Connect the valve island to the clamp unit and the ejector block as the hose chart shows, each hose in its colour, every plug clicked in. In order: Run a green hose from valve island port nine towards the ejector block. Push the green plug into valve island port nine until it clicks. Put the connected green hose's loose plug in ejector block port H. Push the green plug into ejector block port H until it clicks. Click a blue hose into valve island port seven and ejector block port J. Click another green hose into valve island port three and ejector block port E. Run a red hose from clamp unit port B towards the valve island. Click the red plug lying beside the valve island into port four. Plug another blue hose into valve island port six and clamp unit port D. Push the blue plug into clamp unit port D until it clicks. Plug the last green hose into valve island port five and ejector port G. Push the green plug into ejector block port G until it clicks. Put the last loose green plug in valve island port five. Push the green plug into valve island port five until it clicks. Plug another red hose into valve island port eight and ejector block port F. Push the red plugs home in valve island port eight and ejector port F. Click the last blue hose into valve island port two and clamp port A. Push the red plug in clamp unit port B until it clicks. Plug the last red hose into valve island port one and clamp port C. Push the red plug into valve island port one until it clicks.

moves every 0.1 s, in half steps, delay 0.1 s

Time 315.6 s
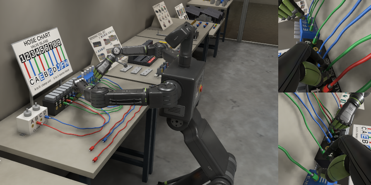C525 R444714743453587518465500407013t515527624i515567625m507543574r490540566l478539559e547664764 L416727696448583522465503406000t514464624i516447625m506455563r490458556l478459551e465673598

R513498499501506502500 L502496495t502486495i502511495m500500503r500501504l500500503
R522498502503514501500 Lt501502499i499494499m500503507r500502508l501502507
R531498503503520503500e531480514 Lt501508500i498489500m500501509r500502505l500502504
R540500504503526503500e542470516 L505488496t502510501i499488500m500501507l500501503
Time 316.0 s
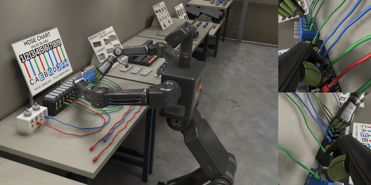C525 R447714744454586522458501409013t515527624i515567625m507543574r490540566l478539559e552661766 L416727696448583522465503406000t514464624i516443625m506457568r490459561l479460555e465673598

R547502506503530503500e544470515 L507474495t501508501m500500505r500500502l500500502e497482499
R552504506503532503500 L511462485500498500500t501503500i500497500m500500502
R552500506504534505500 L517448472501490502500
R551502504504534505500 L523458453501482502500r500500502l500500501
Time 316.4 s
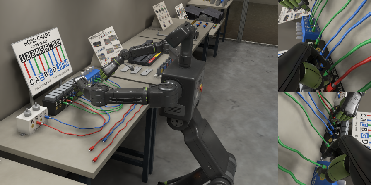C525 R457715747458584534439502421013t515527624i515567625m507543574r490540566l478539559e563655769 L417721694448583521466503406012t515473624i515434625m507457574r490460564l478460558e464666593

R548502503504532505500 L526476432501474502500
R547504506503532503500 L527494419499468503500
R548504507503534503500 L528500416499464503500l501500501
R550504509504534505500 L527500419501464502500
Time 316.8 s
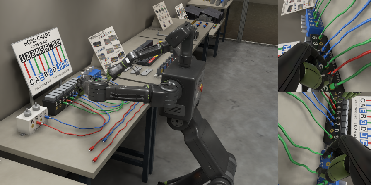C525 R468716748465582545422502437013t515527624i515567625m507543574r490540566l478539559e571657771 L422717679442581510485502401011t516472624i515434625m507456574r490460566l478460559e465657579

R550506509504534505500 L524498418501464502500
R550506509504534505500 L524496416500462504500i500499500
R550506509504534505500 L524498416500462504500
R550508509504534505500 L524500416499464503500t500501500
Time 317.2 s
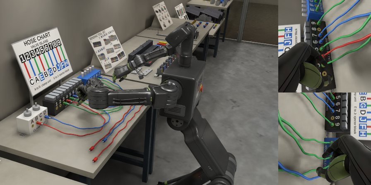C525 R479718751475579555409500459013t515527624i515567625m507543574r490540566l478539559e578661772 L428717661440580494513502401012t516472624i515434625m507456574r490460566l479460560e468661565

R550510509504534505500 L524498416499464503500t499501500
R553512510503534503500e508504499 L525502415500464504500e517508455
R553512510503534503500 L525504415500464504500e517504461
R550512509504534505500 L525506413499464503500
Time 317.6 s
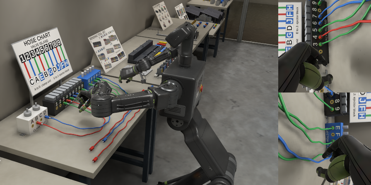C525 R490720754487577562402497483013t515527624i515567625m507543574r490540566l478539559e580663772 L433717643441578479538504408013t515473624i515433625m507456574r490460566l479460560e473663555

R553514510506534504500 L524508412497464503500
R553514510505534502500 L522510412497464503500
R553516510503534503500 L524514412499462503500
R549516509503530503500 L524516412499464503500
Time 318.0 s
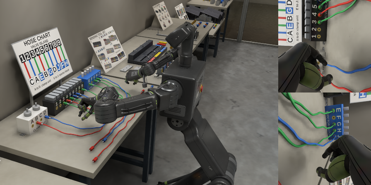C525 R502723756501575566400494508013t515527624i515567625m507543574r490540566l478539559e581665772 L438719624447576464561505421013t515473624i515433625m507456574r490460566l479460560e478666546

R542514510503526503500 L525518409499464503500
R535510508503522503500 L524518407497464503500e528506466
R526506505503516501500 L525518409497464503500e526502468
R516504502502510499500 L523518414499466503500
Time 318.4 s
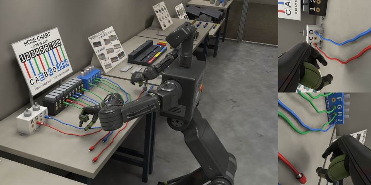C525 R511726758511574566404492525013t515527624i515567625m507543574r490540566l478539559e580667772 L443722604456575450579506440013t515473624i515433625m507456574r490460566l479460560e484667538

L520516424499470503500
L517512438499474503500
L513508455499482503500
L509504473498490501500
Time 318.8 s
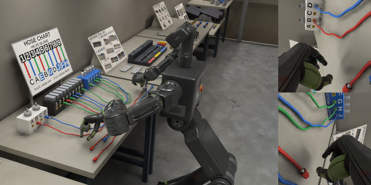C525 R512727758513574566404492528013t515527624i515567625m507543574r490540566l478539559e580668772 L448726588466574442590508457013t515473624i515433625m507456574r490460566l479460560e490669532

hold
R502498499 L502498499500498500500
hold
hold
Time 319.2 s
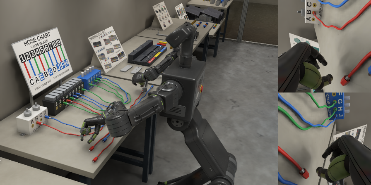C525 R512727758513574566404492528013t515527624i515567625m507543574r490540566l478539559e580668772 L448726586468574441591508460013t515473624i515433625m507456574r490460566l479460560e490669532

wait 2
R503500501
hold
L501498502
hold
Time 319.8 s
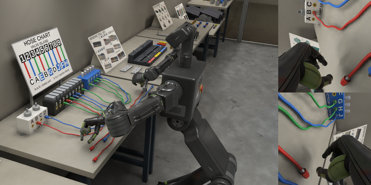C525 R512727758513574566404492528013t515527624i515567625m507543574r490540566l478539559e580668772 L448726586468574440591508460013t515473624i515433625m507456574r490460566l479460560e490669532

hold
B499500500
B492500500
B482500500
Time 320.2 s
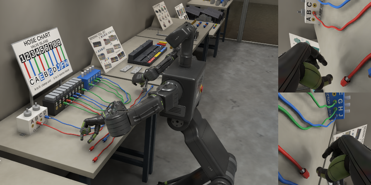C525 R512727758513574566404492528013t515527624i515567625m507543574r490540566l478539559e581668772 L448726586468574440591508460013t515473624i515433625m507456574r490460566l479460560e491669532

B475500500
B479500500
hold
hold
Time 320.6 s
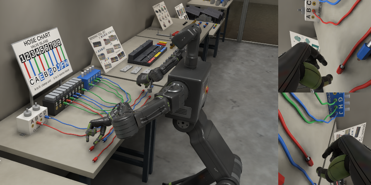C525 R523726755513574566404491528013t515527624i515567625m507543574r490540566l478539559e589668769 L458725582467574441591509461013t515473624i515433625m507456574r490460566l479460560e498669529

L485506506
hold
hold
hold
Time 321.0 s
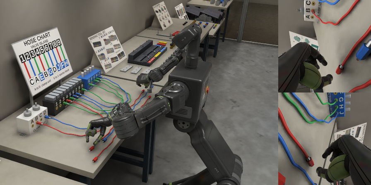C525 R520727756514574566404492528013t515527624i515567625m507543574r490540566l478539559e588668769 L455727584468574440591508460013t515473624i515433625m507456574r490460566l479460560e498669529

hold
hold
hold
hold
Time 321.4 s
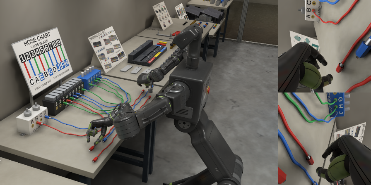C525 R521727755513574566404492528013t515527624i515567625m507543574r490540566l478539559e588668769 L457726583468574440591508460013t515473624i515433625m507456574r490460566l479460560e498669529

R499510498500502500500 L500510500500498500500t500498500i500502500
R501522497t500501500 L500524500t501494499i501506499m500500498r500500499l500500499
R501532497500504500500t501506498i501496499m500500499r500500499 L500534500502496499500t500498500i500503500m499500500r499500500l500501500
R499534498t500501500i500501500m499500500r499500500 L498538501t500501500i499499500r500500501
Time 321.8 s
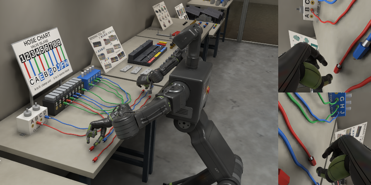C525 R520730755514574566405492529013t515527624i515567625m507543574r490540566l478539559e586670769 L456730583469574440592508462008t515470624i516437625m507456573r490460565l479460559e497671530

R499528498498502501500t500506499i501495499m500500499r500500499 L500532500500498500500t500503501m500500501r500500501
R501520497t500511498i501490498m500500497r500500497l501500497 L502522499
R502510499t501516496i502485496 L502510499
Rt501495501i499504501m500500502r500500501l500500501
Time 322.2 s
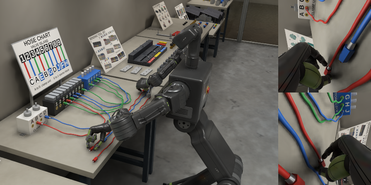C525 R520736755515574565405492531002t513535623i516560624m506543572r490540564l479539558e584672768 L456735584470574440593508463010t512471624i515435625m506456574r490460566l479461560e495673532

Rt503491502i499507502m500500502r500500502l500500502 Lt504502501
Rt503496501i500503501m500500503 Lt504496501i501504500
Rt503505499i501493498m500500499r500500499 Lt503496500
Rt504513497i502485496m500500497r500500497l500500497 Lt503495500i500504500
